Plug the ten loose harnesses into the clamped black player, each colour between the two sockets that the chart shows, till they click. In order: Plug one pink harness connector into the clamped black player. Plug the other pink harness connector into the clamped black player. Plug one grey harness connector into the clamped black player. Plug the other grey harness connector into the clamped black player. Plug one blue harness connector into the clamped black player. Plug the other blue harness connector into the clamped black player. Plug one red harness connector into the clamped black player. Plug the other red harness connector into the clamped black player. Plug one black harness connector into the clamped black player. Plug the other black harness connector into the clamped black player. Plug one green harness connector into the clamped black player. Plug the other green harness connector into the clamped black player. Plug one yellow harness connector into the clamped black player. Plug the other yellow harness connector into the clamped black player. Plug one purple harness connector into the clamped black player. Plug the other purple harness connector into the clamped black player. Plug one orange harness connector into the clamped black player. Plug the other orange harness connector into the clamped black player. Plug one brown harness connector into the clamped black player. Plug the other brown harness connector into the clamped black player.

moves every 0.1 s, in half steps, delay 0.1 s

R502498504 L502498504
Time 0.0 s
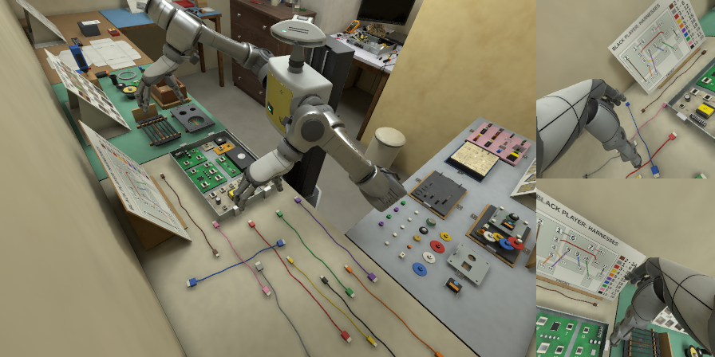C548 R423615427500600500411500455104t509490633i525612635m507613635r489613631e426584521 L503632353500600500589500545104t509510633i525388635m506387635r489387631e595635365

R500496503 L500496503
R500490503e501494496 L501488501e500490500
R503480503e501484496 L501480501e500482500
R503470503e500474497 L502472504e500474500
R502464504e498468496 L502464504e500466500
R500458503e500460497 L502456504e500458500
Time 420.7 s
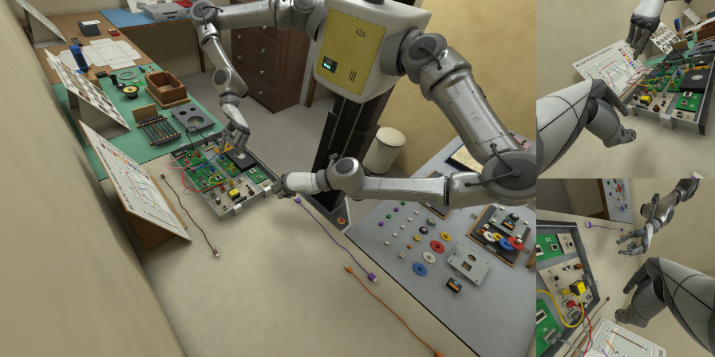C548 R476641404461574445581500442020t514525634i516576636m507547580r489544571e446579524 L524661376470593520595529508018t515473635i516426636m507453580r489457571e636587335

R500498503 L537516477531478496500
R500498503 L542516481530478497500
L546520488530478497500
L554524503531478496500
L562528516531478496500
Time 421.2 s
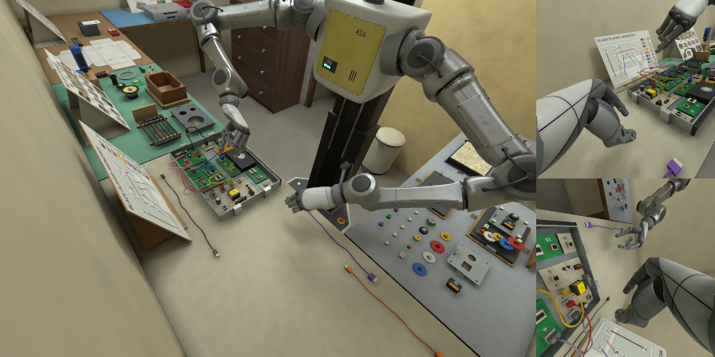C548 R476641404461574445581500442020t514525634i516576636m507547580r489544571e445579524 L535665372467586540592519534018t515473635i516426636m507453580r489457571e652593342

L571532527531478496500
L574536532530478497500
L568536532527480497500
L555536529524484498500
L536532520515490498500
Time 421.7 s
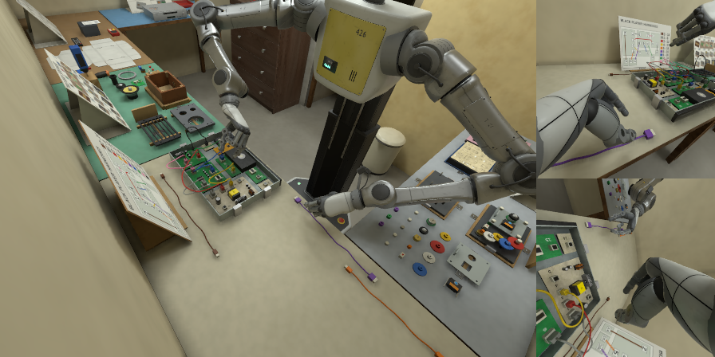C548 R476641404461574445581500442020t514525634i516576636m507547580r489544571e445579524 L553674379461574555584504554018t515473635i516426636m507453580r489457571e671603357

L519526512508494500500
L509516505
L504506504
hold
hold
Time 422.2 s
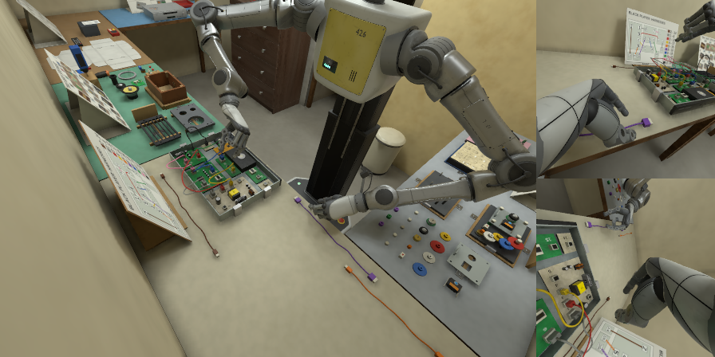C548 R476641404461574446581500442020t514525634i516576636m507547580r489544571e445579523 L557679381459570558582500558018t515473635i516426636m507453580r489457571e677608364

hold
hold
hold
R499498504 L499498504
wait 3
L489504512
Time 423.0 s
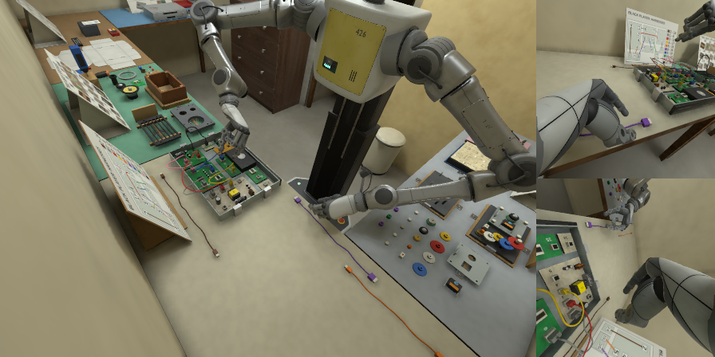C548 R476641404461574446581500442020t514525634i516576636m507547580r489544571e445578524 L557679382459570558582500558018t515473635i516426636m507453580r489457571e677608364

L477510519500498500500
R500500503 L466514528
L460516534e461532489
L460516534499498499500e458532489
L466518528
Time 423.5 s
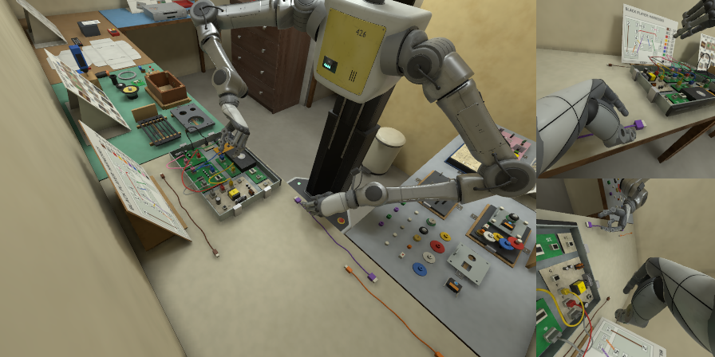C548 R476641404461574445581500442020t514525634i516576636m507547580r489544571e445579524 L550682387458570558581500558018t515473635i516426636m507453580r489457571e671614363

L475516521
L485516513
L495516509
L500516506
L499514504
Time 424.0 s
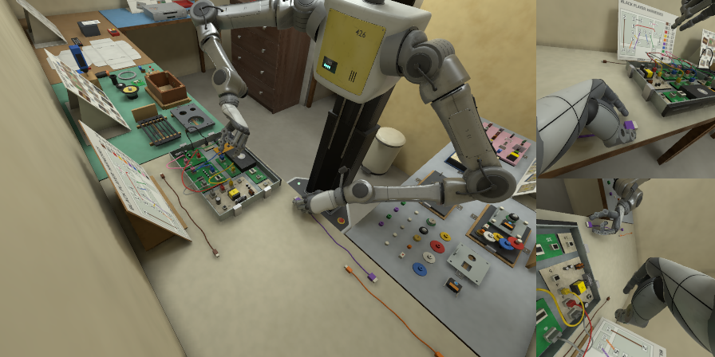C548 R476641404461574446581500442020t514525634i516576636m507547580r489544571e445579524 L544687391458571557581500559018t515473635i516426636m507453580r489457571e665621364

L500510503
hold
L501504501
Lt501496500i500503500
Lt501493500i500506500
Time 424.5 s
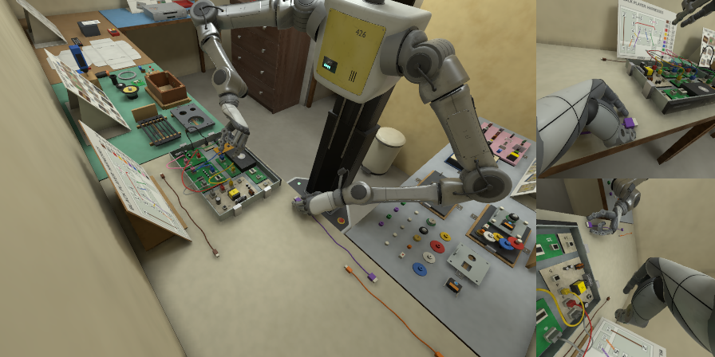C548 R476641404461574445581500442020t514525634i516576636m507547580r489544571e445579524 L544689392458571557581500559017t515473634i516426636m507453580r489457571e665622365

Li500506500
Lt501493500i500507500
Lt501494500i500507500
L500502500t501493500i501507500
Lt501489497i501509497m500500499
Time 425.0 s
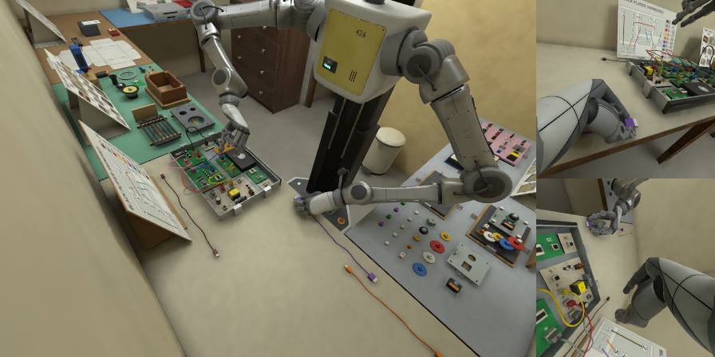C548 R476641404461574445581500442020t514525634i516576636m507547580r489544571e445579524 L544689392459571557581499559008t515468635i517435636m507453580r489457571e665622365

Lt503474490i504523490m500500497r500500498
Lt505460481i507536480m500500496r500500497
Lt506457478i509539477r500500497
Lt506457479i509540477m500500497r500500497
Lt505458479m500500497r500500497
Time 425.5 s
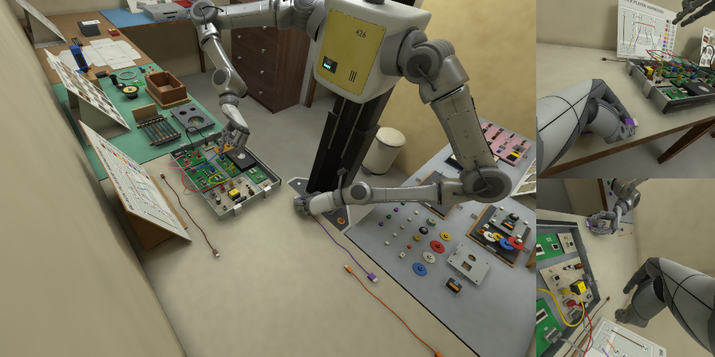C548 R476641404461574445581500442020t514525634i516576636m507547580r489544571e445579524 L544689392459571557581500559005t516465634i517436636m507452576r489456567e665622365

Lt505458479m500500497r500500497
Lt505458479m500500497r500499497
Lt505458479m500500497r500499497
L501498501t505458479m500500497r500499497
L500482500t505458479m500500497
L500460500499502501500t505461482i508538480m500500497r500499498
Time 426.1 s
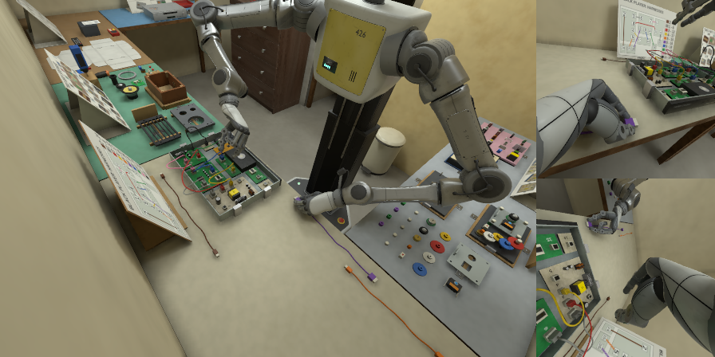C548 R476641404461574445581500442020t514525634i516576636m507547580r489544571e445579524 L544689392458571557581500559005t516465634i517436636m507452571r489455562e665622365

L499438501493506502500t503469487i506531485m500500497r500499498
L497426500487512502500t502477492i504523491m500499497
L493416499483518504500t502477492r500498499
L491412498480522504500t503473490i505527489m500499500e470414432
L491410498478524504500t503469487i506531485r500499500e460404431
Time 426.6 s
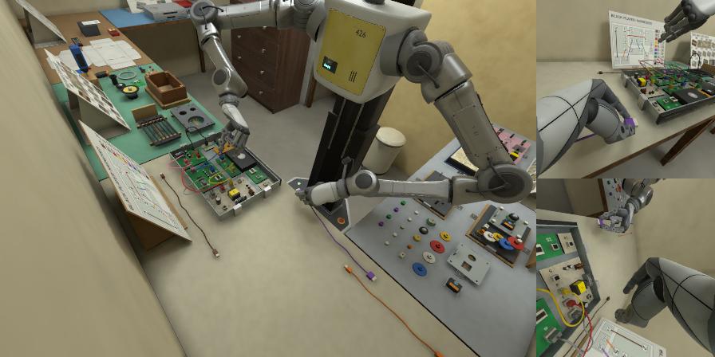C548 R476641404461574446581500442020t514525634i516576636m507547580r489544571e445579524 L543673391462575554585506552006t516466635i517436636m507451567r489454560e663610355

L490410496475528504500t504465485i507534483e459402438
L487412496475528504500t505462482i508538479e459402447
L486410495475528504500t505458479i508540476
L484410494475528504500t505462482i508537480
L484410494475530504500t504463483i507536481
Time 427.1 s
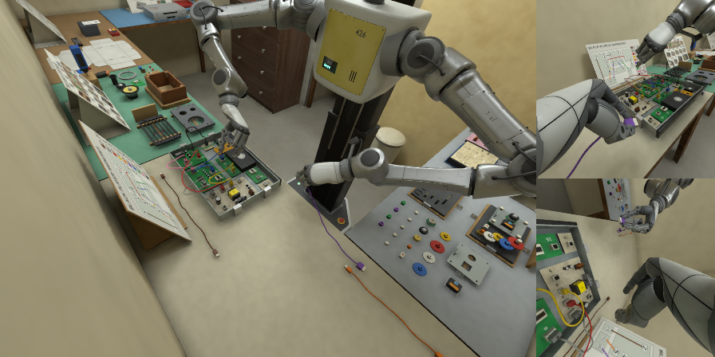C548 R476641404461574446581500442020t514525634i516576636m507547580r489544571e445579524 L540650389470585543594518528006t516465634i517436636m507451567r489453560e654584340

L484412494475528504500t503467486i506533484
L484412494475528504500t503470488i505529486
L486412495475528504500t502474490i504525489
L486414495473528505500t502477492i503523491
L483418495473528505500t502479493i501521491e469394504
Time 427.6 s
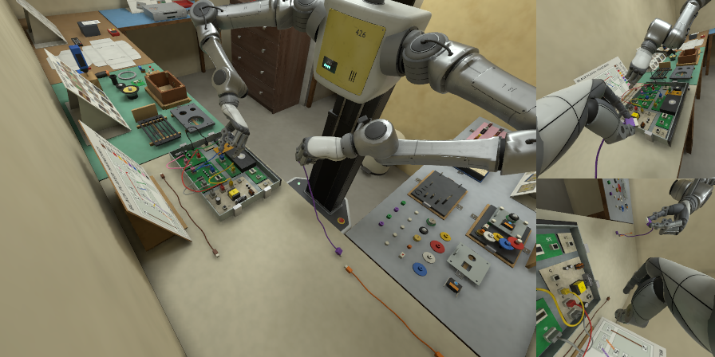C548 R476641404461574446581500442020t514525634i516576636m507547580r489544571e446579524 L536628386477593529597525498006t516465634i519436636m507451567r489453560e646557335

L481426494475526504500t502479493e462390509
L478434491475526504500t502477492i504523491
L475440488475528504500t503472490i505527489m500501500
L472450486473528505500t503473490i505526489
L471458484472526504500t502477492i504523491
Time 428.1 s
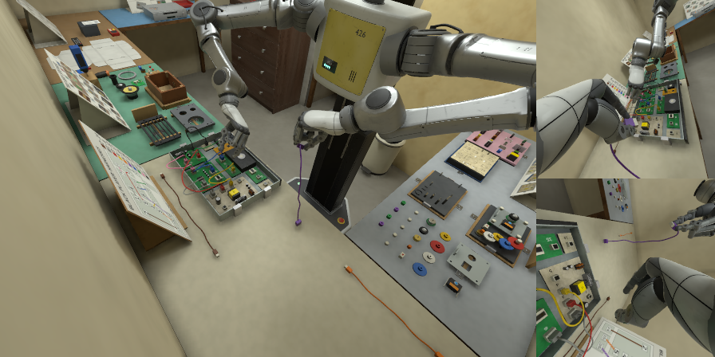C548 R476641404461574446581500442020t514525634i516576636m507547580r489544571e445579524 L531610383478597513591525468006t516466635i517436636m507451567r489453560e638531338

L470462483472526504500t502479493i504521492
L465462479472526504500t502479493
L464462478473528503500t502477492i504523491
R501498501 L462464476475528504500t502479493i502521491
R504502490 L461464475473526505500t502477492i503523490e451458521
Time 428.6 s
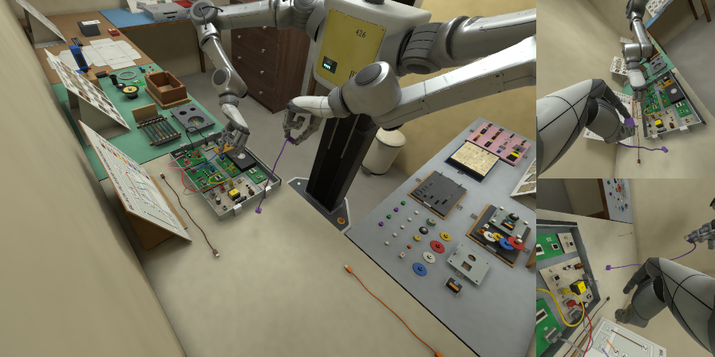C548 R476641404461574445581500442020t514525634i516576636m507547580r489544571e446579524 L522600376475597495579518441006t516466635i518436636m507452567r489453560e626511344

R510508474 L462466476472526504500t502477492e455470516
R515516454499500501500 L465468473475524504500t502477492i504522491e458474516
R517522443 L466472475479522502500t502479493i504521492e462482512
R522526431497500503500 L469476477483518504500t502477492i504523491
R525528422 L474482481487514502500t502477492
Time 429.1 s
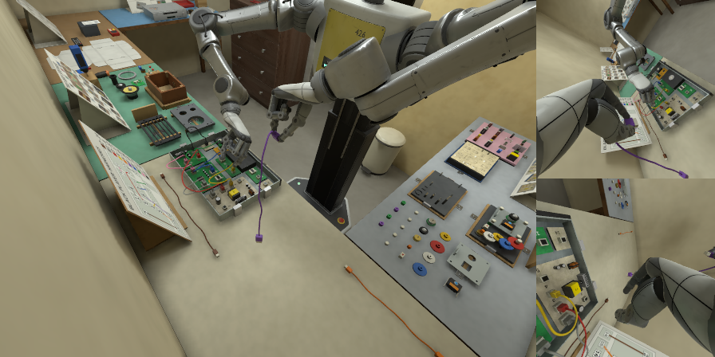C548 R478645395461574445581500442020t514525634i516576636m507547580r489544571e446584515 L511591369468592479562504422006t516466635i517436636m507452567r489453560e616502349

R523526424497500503500 L480490487493508502500t503475491i505525490e478508494
R521522433 L483494489t502479493i504521492e483516489
R518518448 L487498491t502479493e485516489
R512512463 L490496493t502479493e485512492
R506506481497500500500 Lt502479493
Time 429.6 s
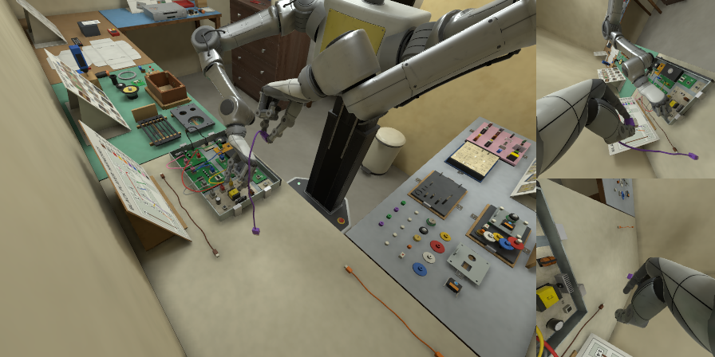C548 R483652377460573444581501442020t514525634i516576636m507547580r489544571e451593497 L505589364465591476557500418006t516466635i517436636m507452567r489453560e612503348

Lt502479493
L500498506t502479493
R502498504499500501500 Lt502479493
Lt502479493
Lt502479493
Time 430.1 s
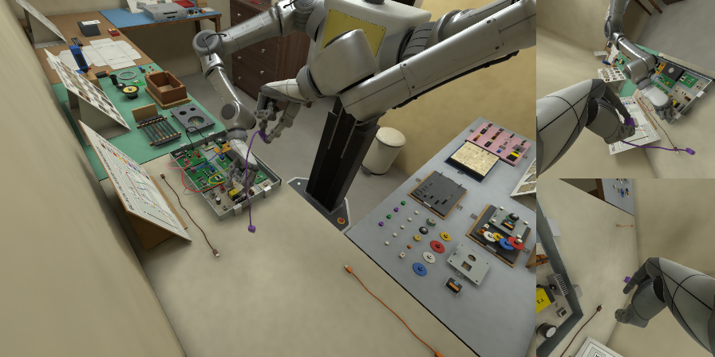C548 R484653374460572444581500442020t514525634i516576636m507547580r489544571e452595495 L504589364465591476557500418006t516466634i518435636m507452567r489453560e611503348

L501498501t503479493
Lt503479493
Lt503479493
Lt503479493
Lt503479493
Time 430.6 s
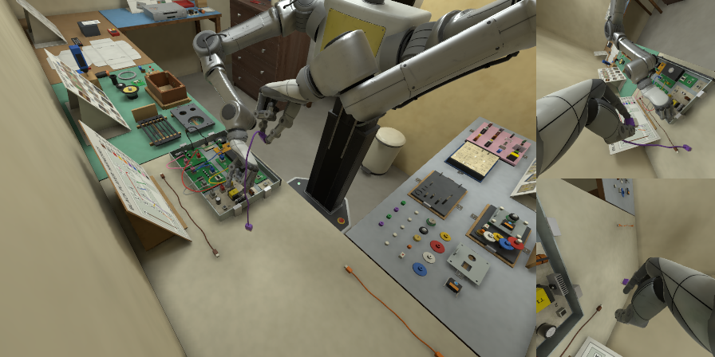C548 R484653374459572443581500442020t514525634i516576636m507547580r489544571e452595495 L505589363465591476557500418006t516466634i518435636m507452567r489453560e611504348

hold
hold
hold
hold
hold
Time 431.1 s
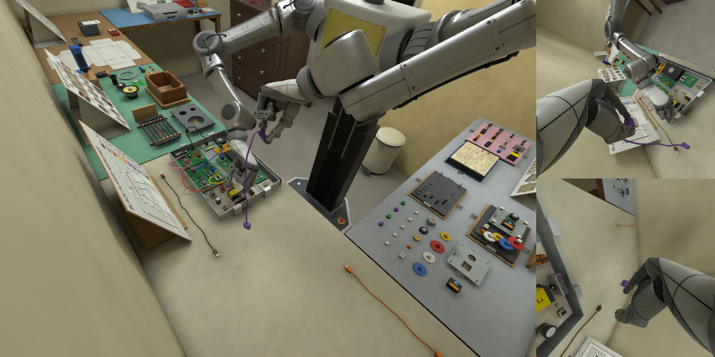C548 R484653374460572443581500442020t514525634i516576636m507547580r489544571e452595495 L504589363465591476557500418006t516466634i518435636m507452567r489453560e611504348

hold
hold
hold
hold
hold
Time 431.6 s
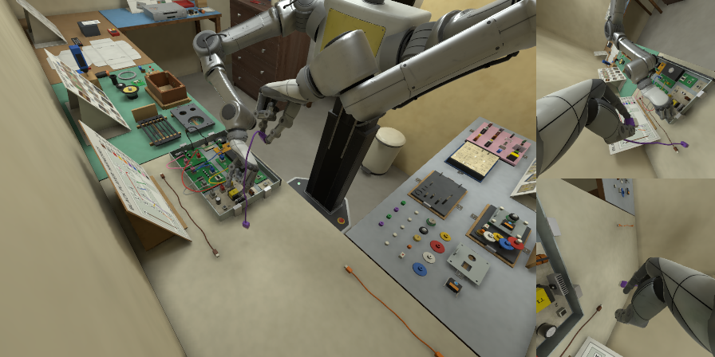C548 R484653374459572443581500442020t514525634i516576636m507547580r489544571e452595495 L504589363465591476557500418006t516466634i518435636m507452567r489453560e611504348

hold
hold
hold
hold
hold
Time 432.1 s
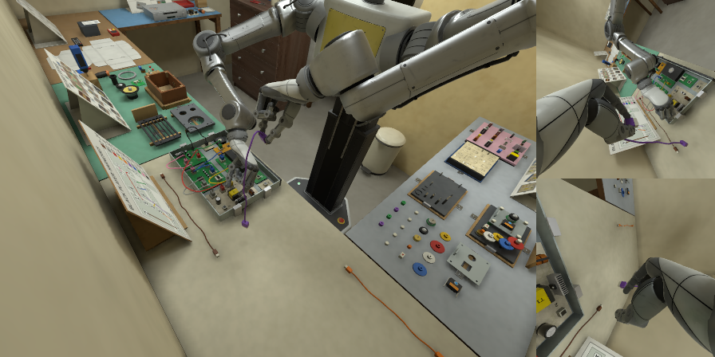C548 R484653374459572443581500442020t514525634i516576636m507547580r489544571e452595495 L504589363465591476557500418006t516466634i518435636m507452567r489453560e611504348

hold
hold
hold
hold
hold
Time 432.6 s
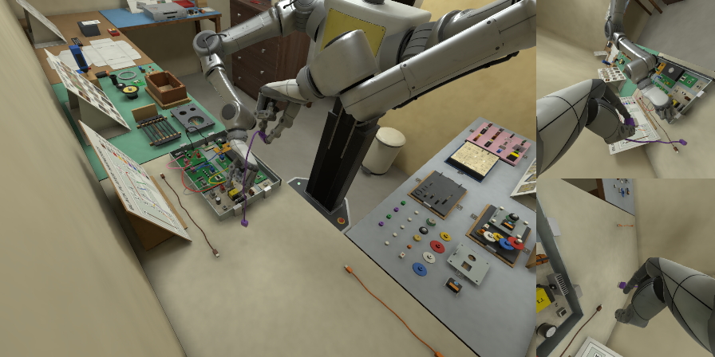C548 R484653374459572443581500442020t514525634i516576636m507547580r489544571e452595495 L504589363465591476557500418006t516466634i518435636m507452567r489453560e611504348

hold
hold
hold
hold
hold
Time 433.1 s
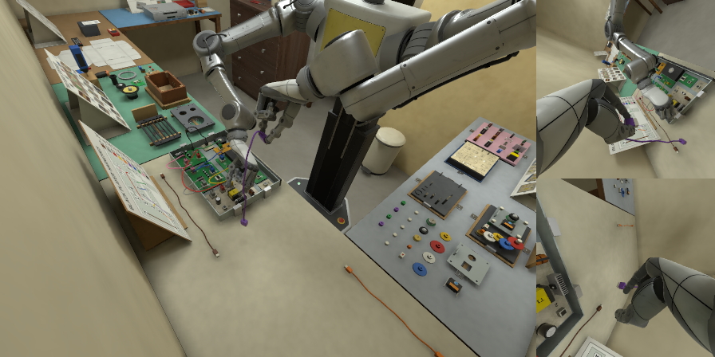C548 R484653374459572443581500442020t514525634i516576636m507547580r489544571e452595495 L504589363465591476557500418006t516466634i518435636m507452567r489453560e611504348

hold
hold
hold
hold
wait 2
Lt505479493
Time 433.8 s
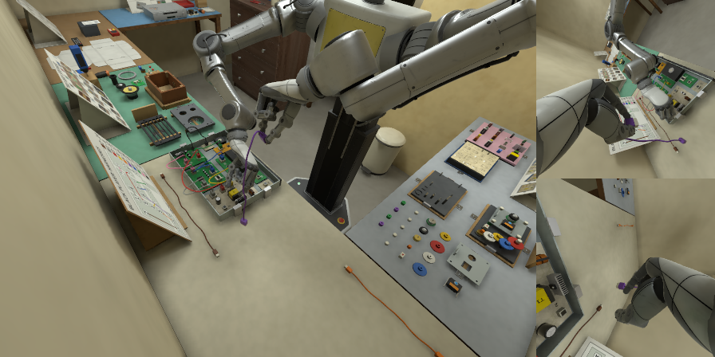C548 R484653374459572443581500442020t514525634i516576636m507547580r489544571e452595495 L504589363465591476557500418006t516466634i518435636m507452567r489453560e611504348

Lt505479493
Lt505479493
Lt506479493
Lt506479493
Lt506479493
Lt506480493
Lt506480493
R506502497 Lt506480493
R516508485497498500500 Lt506479493
R528514469496494502500 Lt506479493
R539520457496492502500 Lt506480493
R542524451494492500500 Lt506480493
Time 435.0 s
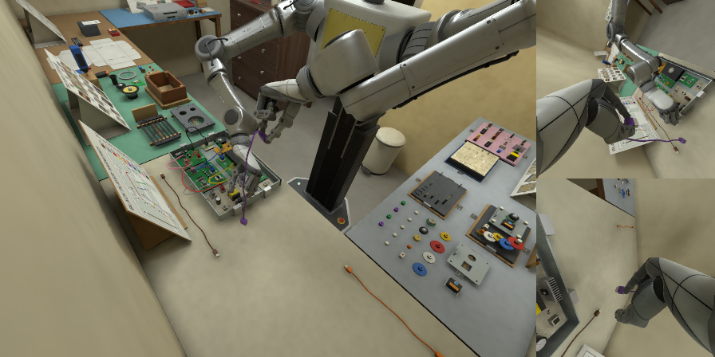C548 R488655369461571441583500444020t514525634i516576636m507547580r489544571e454598491 L504589364465591476557500418006t516466634i518435636m507452567r489453560e611504348

R539526452494492500500 Lt506480493
R528524455494492500500 Lt506480494
R512520463 Lt506480494
R500514467 Lt507479494
R493508475 Lt507479493
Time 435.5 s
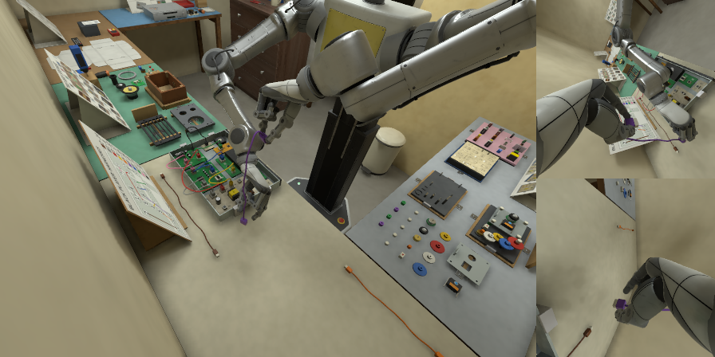C548 R495662356464569437586498449020t514525634i516576636m507547580r489544571e462604480 L505589363465591476557500418006t516466634i518436636m507452567r489453560e611503348

R491506481 Lt507479493
R492502485 Lt507479493
R494500492 Lt507480493
Lt507480493
R500498503 Lt507480493
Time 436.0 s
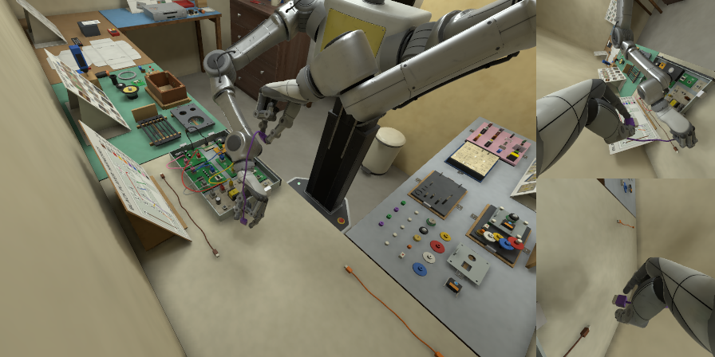C548 R493663352464569437586498449020t514525634i516576636m507547580r489544571e464604475 L505589363465591476557500418006t516466634i518435636m507452567r489453560e611503348

Rt500502500i500498500 Lt507480493
R500498503t501505500i500494500 Lt507480493
Rt501505500 Lt507480493
Rt501504500i500494500 Lt507480494
Rt500504500i500494500 Lt507480494
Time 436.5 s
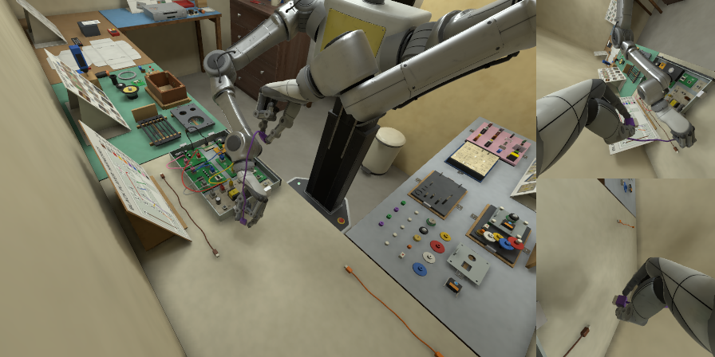C548 R493663351464569437586498449012t515530634i517570636m507547580r489544571e464604475 L505589363465591476557500418006t516466634i518435636m507452567r489453560e611503348

Ri500494500 Lt508480494
Rt501503500i501493499 Lt508479493
Rt500500499i500497499 Lt508479493
Rt501515496i502484495m500500499r500500498 Lt508479493
Rt503530489i505471487m500500496r500500497 Lt508479493
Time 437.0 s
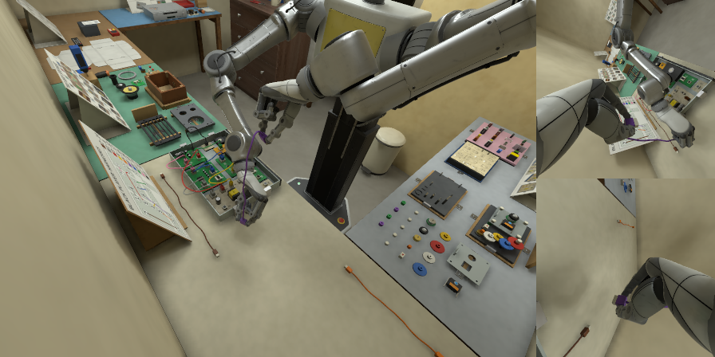C548 R493663352464569437586498449008t515531634i517565636m507547580r489544571e464604475 L505589363465591476557500418006t516466634i518436636m507452567r489453560e611503348

Rt505541481i508461478r500500497 Lt508479493
Rt505540481m500500497r500500497 Lt508479493
Rt505540481m500500497r500500497 Lt508479493
Rt505539481m500500497r500500497 Lt508479493
Rt505539481m500500497r500500497 Lt508479493
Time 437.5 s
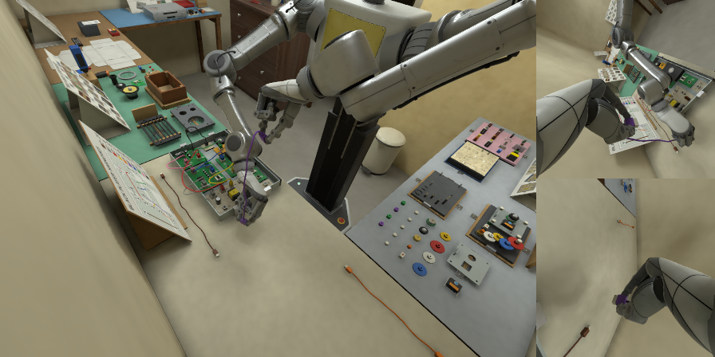C548 R493663352464569437586498449005t516534634i518564635m507548574r489544566e464604475 L505589363465591476557500418006t516466634i518436636m507452567r489453560e611503348

Rt505539481m500500497r500501497 Lt508480493
Rt505539481m500500497r500501497 Lt508480493
Rt505539481m500500497r500501497 Lt508480493
Rt505539481m500500497r500501498 Lt509480494
Rt505539481m500501498 Lt509480494
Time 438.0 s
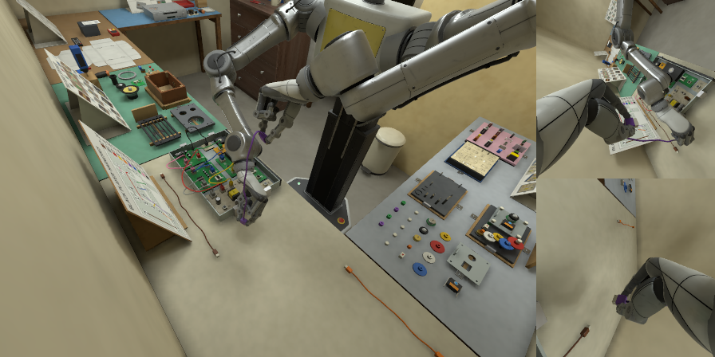C548 R493663351464569437586498449005t516535634i518564635m507548570r489545561e464604475 L505589363465591476557500418006t516466634i518435636m507452567r489453560e611503348

Rt505539481m500501498r500502499 Lt509480494
Rt505539481 Lt509479493
Rt505539481 Lt509479493
Rt505539481 Lt509480493
Rt505539481 Lt509480493
R498494509t505539481 Lt509480494
R490488526500502500500t505539481 L502500504497500503500t509480494
R479482546499506501500t505539481 L502502507496498504500t509480494e504516490
R472476566499508501500t505539481 L503504508496498507500t509480493
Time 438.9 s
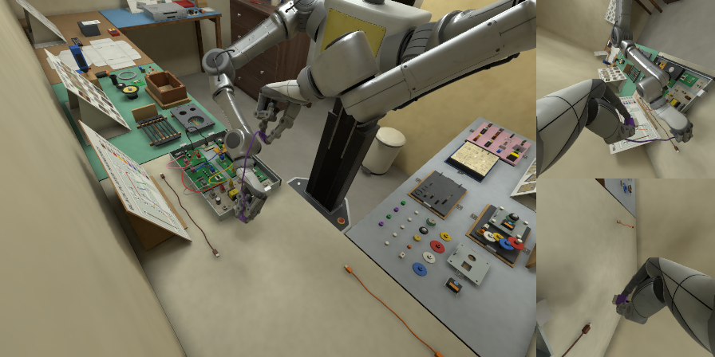C548 R491662355463569437585498448005t516535634i518564635m507549567r489547560e463603477 L505589363464590475557500418006t516466634i518436636m507452567r489453560e612504348

R465470579500510500500t505539481 L503508508495498509500t509479493
R461466587499510499500t505539481 L505512510493498510500t509480493
R460466591499512499500t505539481 L502522513493496510500t509480494
R463470585500512500500t505539481 L498536520492496512500t509480494
R465476577500512500500t505539481 L493554526494498513500t509480494
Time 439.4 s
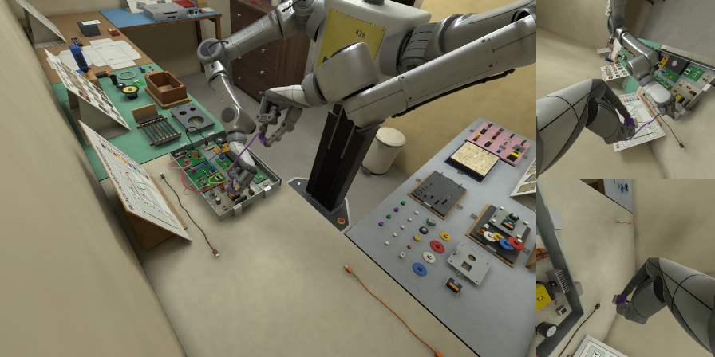C548 R482654376457568440580497440005t516535634i518564635m507549567r489547560e454603498 L505593365458585470559501420006t516466634i518435636m507452567r489453560e614508345

R470480565499512501500t505539481 L486574533495498512500t509476492i503525489
R474484561499512501500t505539481 L482590538493498510500t510471489i505529486
R476484556500512500500t505539481 L479598543492498512500t510468487i503534482
R477482555500512500500t505539481 L478600548494496513500t511464484i503537479
R476480556499512501500t505539481 L480602552494496513500t511460481i508538479
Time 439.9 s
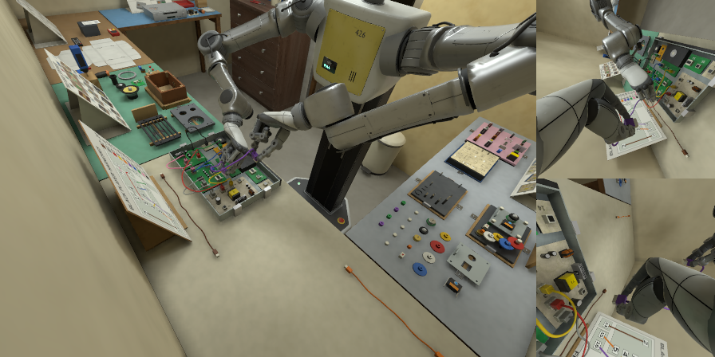C548 R474649393451568445573497432005t516535634i518564635m507549567r489547560e452602517 L500615374451579463561502421006t516466635i517436635m507452567r489453560e604524338

R476482559497512500500t505539481 L478602553494498513500t511458479i509539477
R476488559499512499500t505539481 L477600552494498513500t511458479e422608496
R474498558500512500500t505539481 L475600551494498513500t511459479e425610505
R473508556499510501500t505539481 L478600545493498510500t511459480e433610512
R475524551499508501500t505539481 L483596539496498507500t511459480e444604517
